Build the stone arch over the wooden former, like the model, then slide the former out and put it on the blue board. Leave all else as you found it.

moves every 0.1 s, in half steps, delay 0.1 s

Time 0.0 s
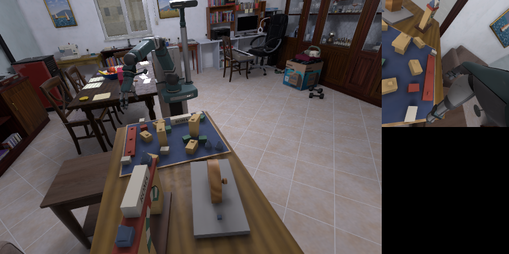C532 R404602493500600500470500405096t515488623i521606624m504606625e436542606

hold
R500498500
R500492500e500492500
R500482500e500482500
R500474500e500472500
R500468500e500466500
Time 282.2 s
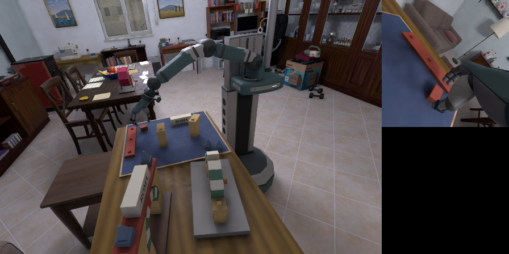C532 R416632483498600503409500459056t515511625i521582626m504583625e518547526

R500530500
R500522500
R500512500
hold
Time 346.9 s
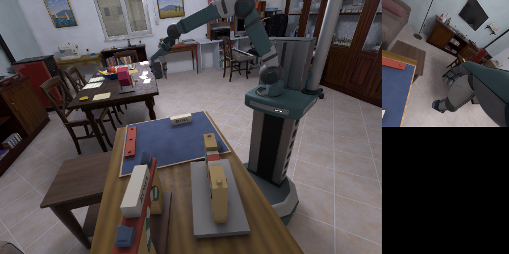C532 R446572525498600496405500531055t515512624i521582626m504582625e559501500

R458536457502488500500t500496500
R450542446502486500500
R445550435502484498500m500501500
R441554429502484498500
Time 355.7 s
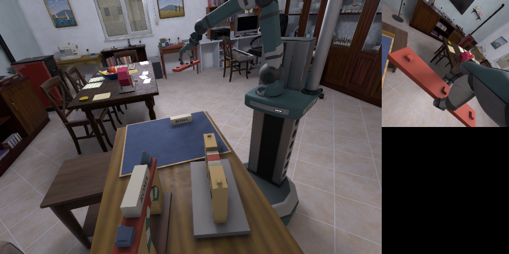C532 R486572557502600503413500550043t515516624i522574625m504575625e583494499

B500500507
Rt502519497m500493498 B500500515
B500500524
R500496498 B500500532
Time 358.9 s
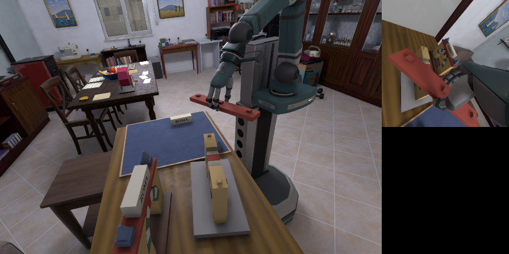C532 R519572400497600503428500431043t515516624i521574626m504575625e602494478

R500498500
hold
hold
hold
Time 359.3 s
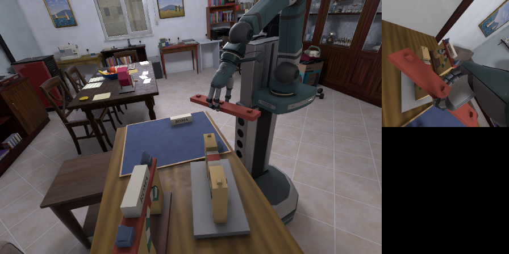C532 R519572400498600503428500431043t515516624i521574626m504575625e602494478

B502500499
B508500496
B517500491
B526500485
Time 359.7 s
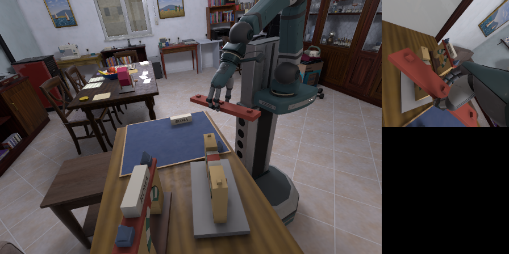C532 R519572399498600502427500432043t515516624i521574626m504575625e603494474

B534499481
B541499477
B548499475
R500498500 B554499471
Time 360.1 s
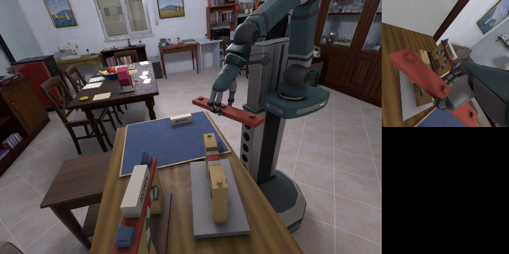C532 R520572389498600503423500437043t515516624i521574626m504575625e609494459

B559498467
B563498465
B566498464
B568498463
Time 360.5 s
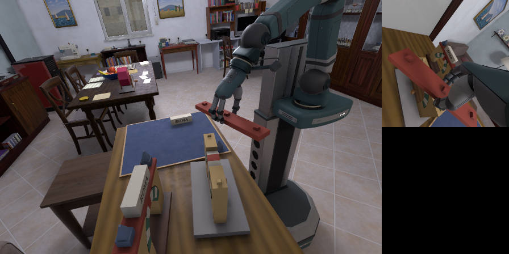C532 R520572376498600503417500444043t515516624i521574626m504575625e615494441

B570497461
B571497461
B570497462
B568498464
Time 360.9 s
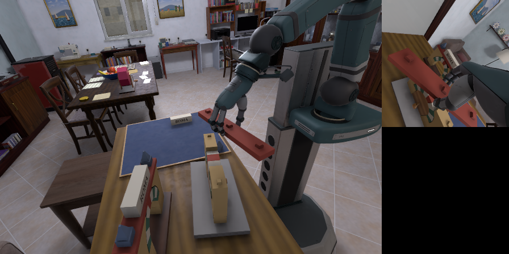C532 R518572357498600503410500456043t515516624i521574626m504575625e621494406

B565498465
B561498466
B556498468
B551498473
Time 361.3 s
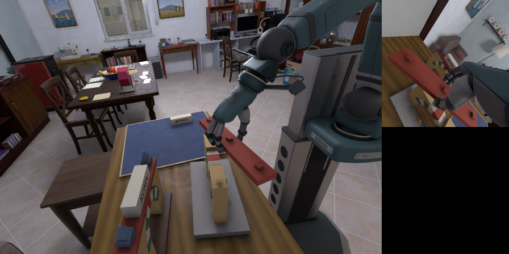C532 R516572344499600503407500464043t515516624i521574626m504575625e622494386

B545499477
B537499481
B529499484
R500496503 B521499489
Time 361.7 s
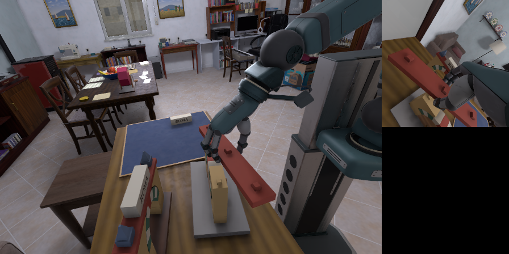C532 R512572334499600504404500471043t515516624i521574626m504575625e622494364

B513499494
hold
hold
hold
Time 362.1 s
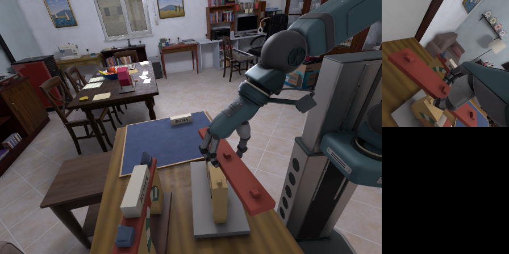C532 R512572331499600503404500472043t515516624i521574626m504575625e622494361

hold
hold
hold
B500500500
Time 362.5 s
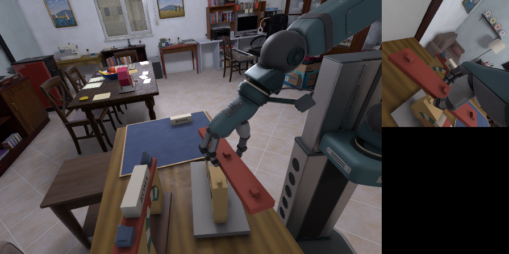C532 R512572332499600503404500472043t515516624i521574626m504575625e622494361

B505500497
B514500491
B522500488
B520500492
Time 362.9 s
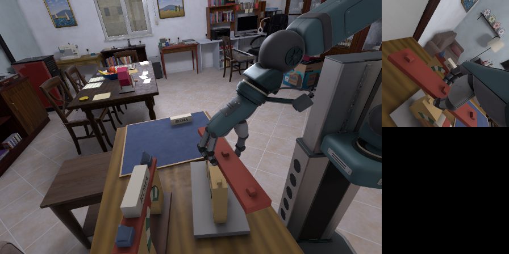C532 R510572330499600503403500475043t515516624i521574626m504575625e621494357

B510500498
hold
hold
hold
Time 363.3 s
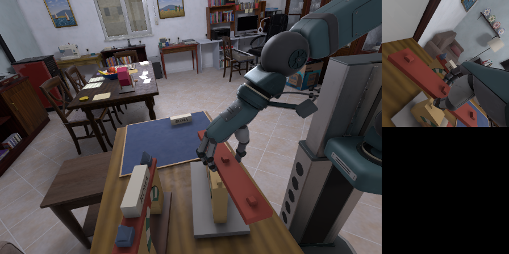C532 R510572328499600503403500475043t515516624i521574626m504575625e621494354

hold
hold
hold
hold
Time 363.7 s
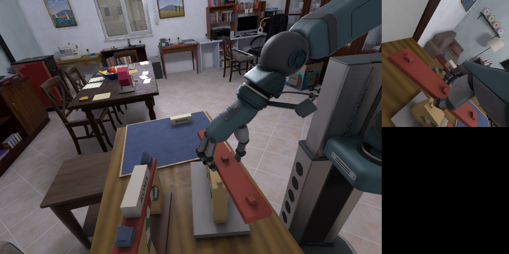C532 R510572328499600503403500475043t515516624i521574626m504575625e621494354

hold
B498500500
B490500500
B480500500
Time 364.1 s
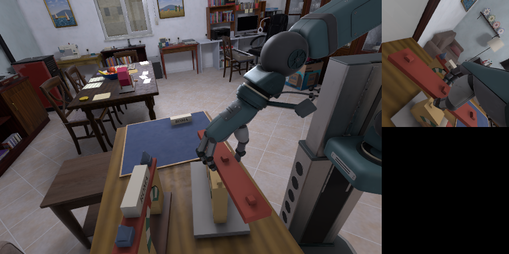C532 R510572329499600504403500475043t515516624i521574626m504575625e621494356

B477500499
Rt500519496m501493497 B486500497
hold
hold
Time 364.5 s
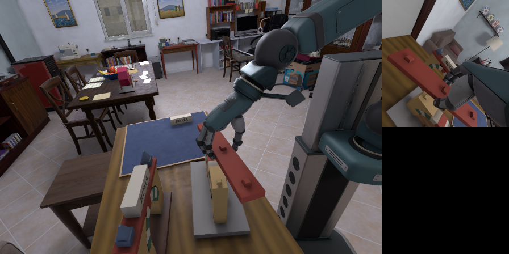C532 R510572337499600503403500476043t514516624i521574626m504574625e621494362

hold
hold
hold
hold
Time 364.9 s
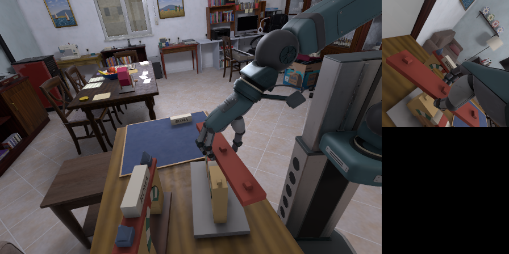C532 R510572336499600503403500476043t514516624i521573626m505574624e621494362

R495502519500504500500 B500500500
R492508543500510500500
R490514563500514500500
R489518574501516502500
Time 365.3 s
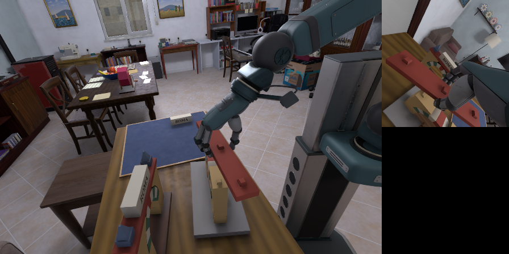C532 R509573342499600503402500480043t514516624i521573626m505574624e620494362

R491522583501516502500t502519496i499488497
R492524587501518502500
R496532576501516502500
R499542558501512502500
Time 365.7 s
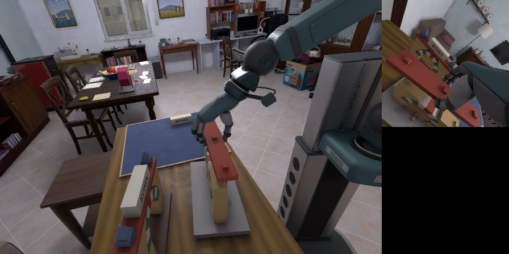C532 R507580360499600504400499494043t514516624i521573626m505574624e618494365

R500546534
R500548516502502499500
R499540506t503520497i500489498
R501530502
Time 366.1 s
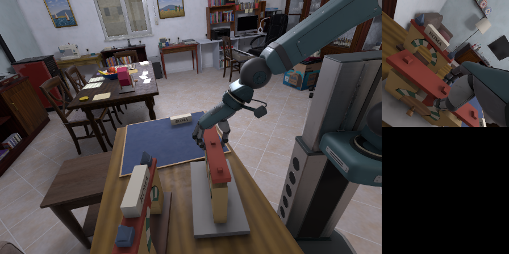C532 R507591365499600504400499497043t514516624i521573626m505574624e613495365

R501514502
hold
hold
hold
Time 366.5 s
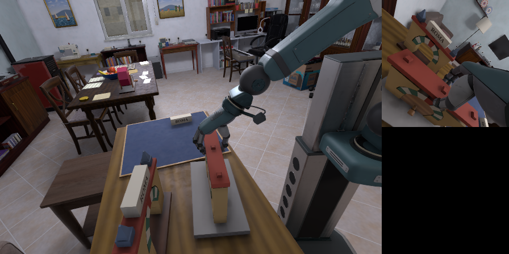C532 R507593365499600504400499497043t515516624i522574626m505574624e612496365

R500504500
R501510502499502498500
R501514502
R500512500
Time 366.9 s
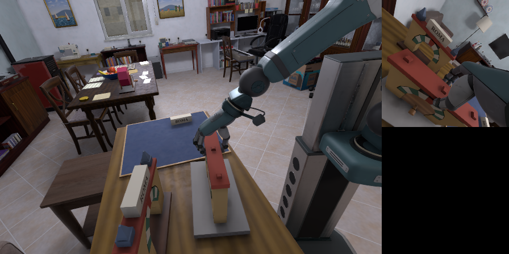C532 R507595365500600504400500498043t515516624i522574626m505574624e611496365

R500510500
R500506500
hold
hold
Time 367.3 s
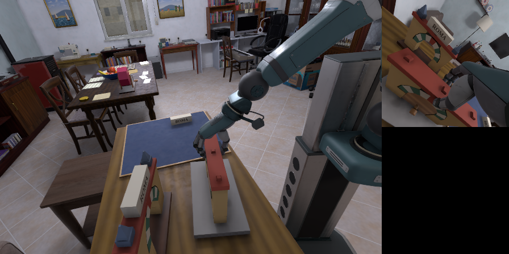C532 R507597365500600504400500498043t515516624i522574626m505574624e610496366

R500502500t501515498i499491499m500495499
Rt500505500i500497500m500498500
Rt500499500i500501500m500501500
Rt500497500i500503500m500503500
Rt500495500i500505500m500505500
Rt500491499i500513499m500512500
Rt500493500i500510500m500508501
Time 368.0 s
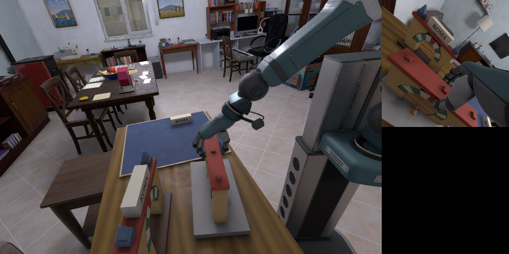C532 R507597365500600504400500498051t515512625i522578626m505578625e610496366

Rt500497500
R501496502i500501500
R501482502m499500500
R500466500
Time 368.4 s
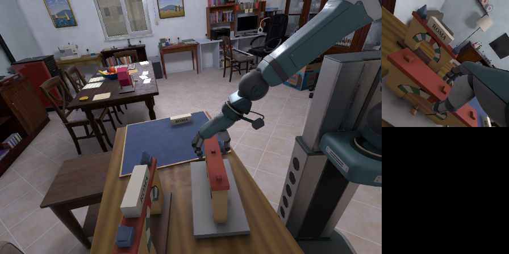C532 R507596365500600504400500498063t515507624i522586626m505585625e611496366

R493450504498504501500
R482442510494510502500
R463456521491518505500
R445478530485526507500
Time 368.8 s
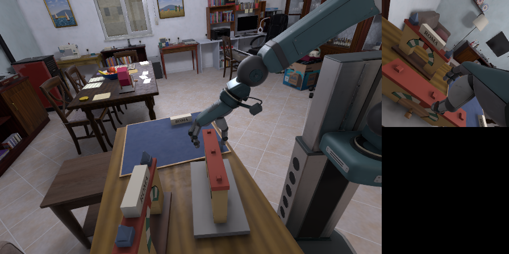C532 R504586367498600501400498503063t515507624i522586626m504585625e613495366

R437498537482530510500
R437506539482530510500
R442508540482528510500
R445506540485526510500
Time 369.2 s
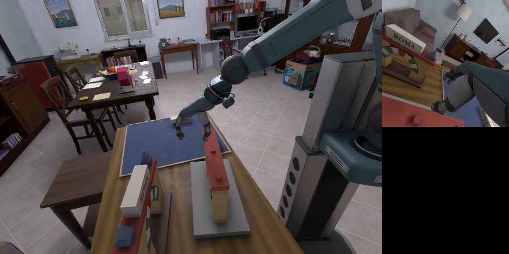C532 R489585375490599488404494528063t515507624i522586626m504585625e603499368

R451506538485524510500
R460506536486522509500
R466506531489518509500
R470504527491516508500
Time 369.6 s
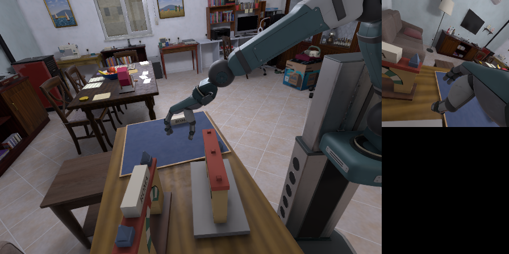C532 R479587382482596480410492544063t515507624i522586626m504585625e595503371

R475504523492512506500
R481504518495510504500
R490502510497506503500
hold
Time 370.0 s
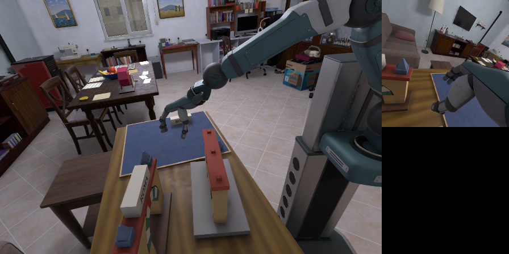C532 R474587385477595477414492551063t515507624i522586626m504585625e592505372

R501498502500500500500
hold
R500500500
B499500499
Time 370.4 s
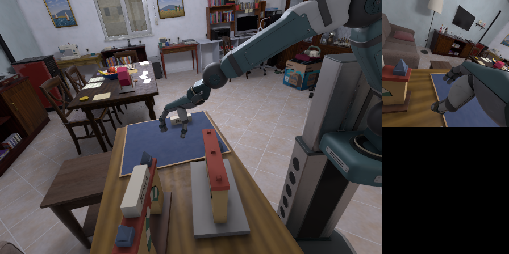C532 R475587385477595477414491551063t515507624i522586626m504585625e592505372

B491500490
B477501473
R501500507 B461502455
R501500510 B450503444
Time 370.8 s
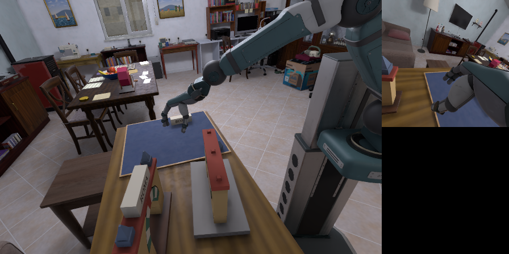C532 R475587400476595479417491555063t515507624i522586626m504585625e592505378

B446503440
B449503443
B458502452
B471501467
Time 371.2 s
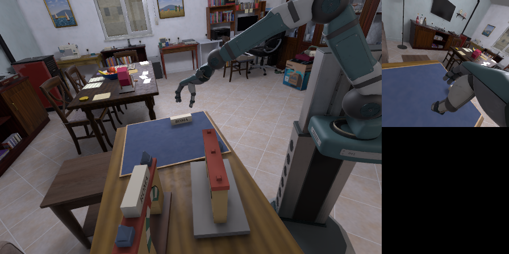C532 R486587456472595483429492570063t515507624i522586626m504585625e597505414

B487501485
R497500493
R499500494
hold
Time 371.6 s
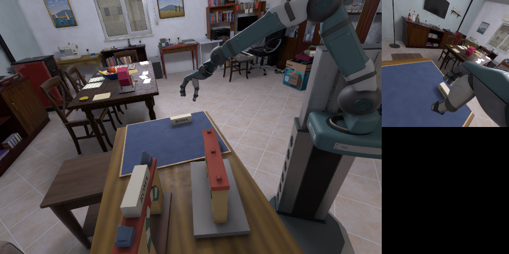C532 R487587462472595484431492572063t515507624i522586626m504585625e598505418

hold
hold
hold
R494510513498506503500t500505500i500496500m500495500 B500500500
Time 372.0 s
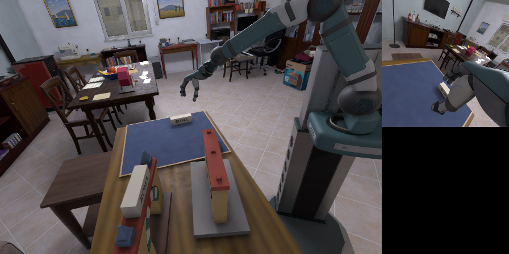C532 R488587462472595484431491572063t515507624i522586626m504585625e598505418

R486522527493512507500
R478534538490516510500i500496500
R476540549489520512500m500499500
R473546559487524515500t501508499i499495499m500497499
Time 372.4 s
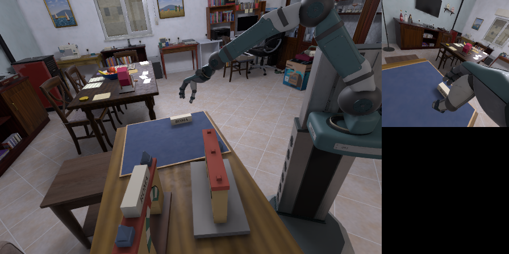C532 R484593468465592482439492579055t515512625i522582626m504581625e594507421

R471550565487526518500t500502500i499498500m500499500
R472554571487526518500t500508499i500494499m500497499
R474554572485526519500t500497500i500501500m500501500
R478554570486526520500
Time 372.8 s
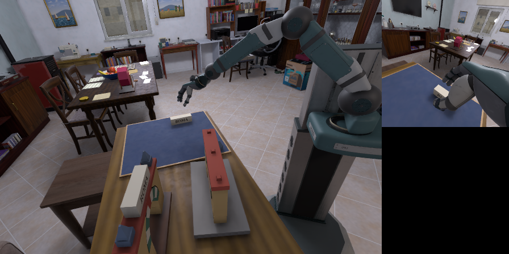C532 R476605484449584481458495591045t515518624i521577625m504579625e584519431

R481552565487522518500
R486550559490520515500
R490550549491516513500
R493550534494512508500
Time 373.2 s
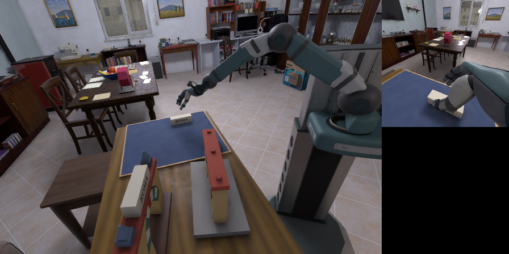C532 R472616496437575482472499596051t515513624i521580625m504580625e578531438

R497548522497506505500
R501540513499504504500
R501530506
R500516503
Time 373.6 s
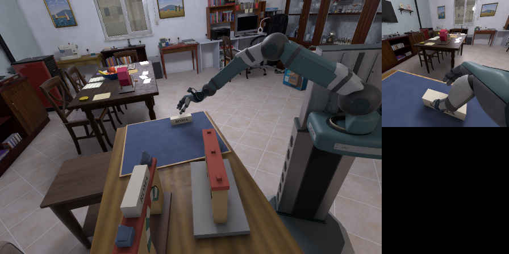C532 R471624499434573483476500597051t515513624i521580625m504580625e575537441

hold
hold
hold
hold
R500518500
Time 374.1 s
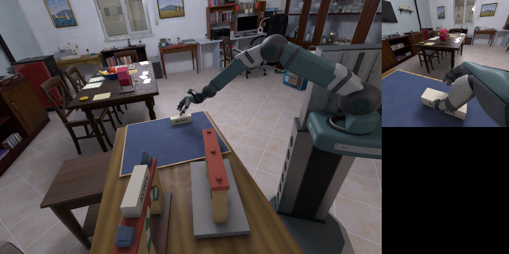C532 R471625500434573484476500597051t515513624i521580625m504580625e575537441

R500536500
R500542500
R501540498
R501532498
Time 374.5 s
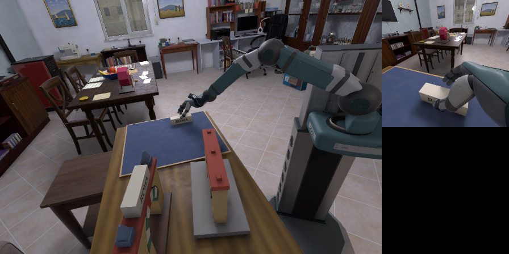C532 R471633499434573483476500597051t515513624i521580625m504580625e573542442

R500524500
R502514501
hold
hold
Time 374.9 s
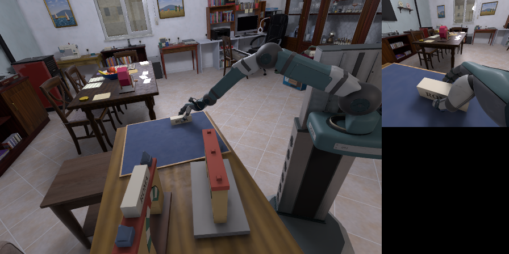C532 R471637500434573484476500597051t515513624i521580625m504580625e572545443

hold
Rt500505500i500495500m500496500
hold
Rt500505500m500496500
Rt500504500i500496500m500496500
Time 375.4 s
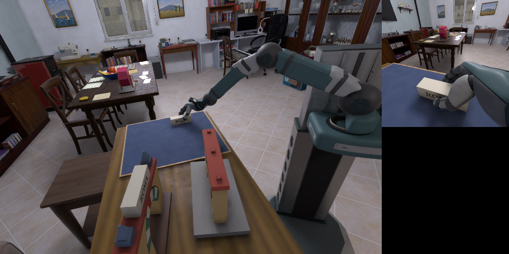C532 R471637500434573484476500597044t515517624i521576625m504577625e572544443

Rt500504500i500496500m500496500
Ri500496500m500496500
Rt500503500i500496500m500496500
Rt500503500i500496500m500496500
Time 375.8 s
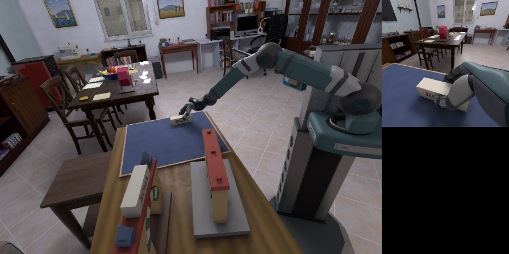C532 R471637500434573484476500597036t516521624i521572625m504572625e572544443

Rt500503500i500501500m500496500
Ri500499500m501500500
Rt500511498i500493499m500498499
Rt501519495i500487497m500495498
R500498500t501521494i500486496m500493498
R500484500t502522494i499486496m500492498
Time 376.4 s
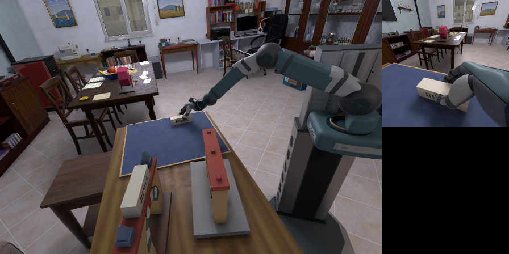C532 R471637500434573484476500597031t515524624i521569625m504570625e572544443

R498466499
R497444493
R498428486500498500500
R492418470500496500500
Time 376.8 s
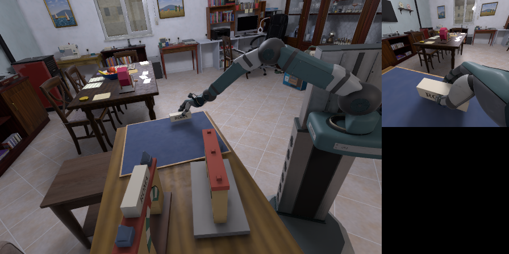C532 R471626498434573483475500597030t515524624i520569625m504570625e574538441

R487414452500494500500
R484416435500490500500
R482420424500488500500
R483424420498488499500
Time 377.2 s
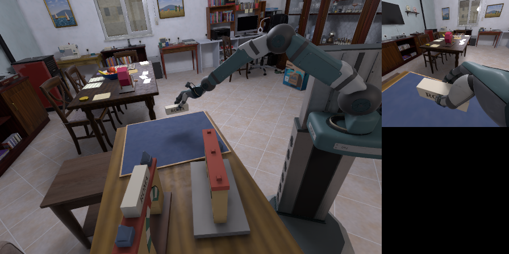C532 R468609485435573479469500595030t515524624i520569625m504570625e578526433

R485424416500488500500
R486424415500488500500
R490426417500488500500
R490426420500488500500
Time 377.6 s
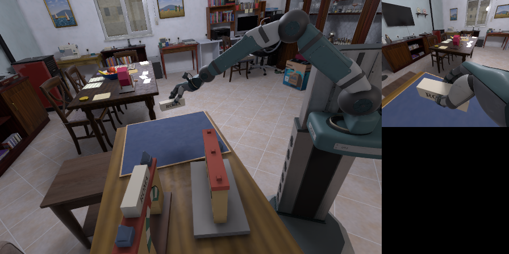C532 R465595470437573474461500592030t515524624i520569625m504570625e582519426

R492432424500488500500
R494436432500490500500
R496444439498492499500
R498452447500492500500
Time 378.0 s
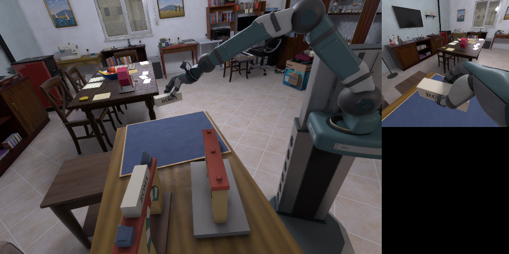C532 R464581455439573469454500589030t515524624i520569625m504570625e587511418

R499458456500494500500
R499466463500494500500
R499474470
R500486483
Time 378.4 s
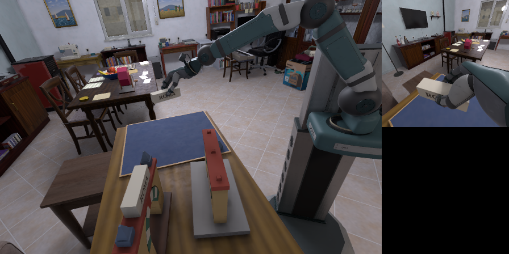C532 R464572445441573466450500587030t515524624i520569625m504570625e591508414

hold
R501498498500500500500
hold
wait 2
B499500502
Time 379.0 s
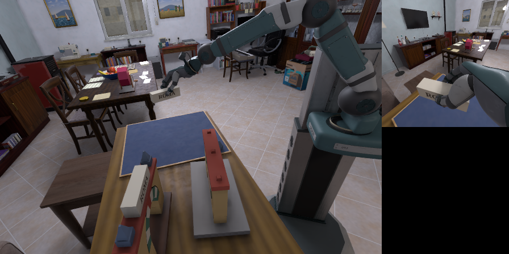C532 R464572444441573465450500586030t515524624i520569625m504570625e591507414

B494500509
B488500518
B482500528
R502498501 B476499538
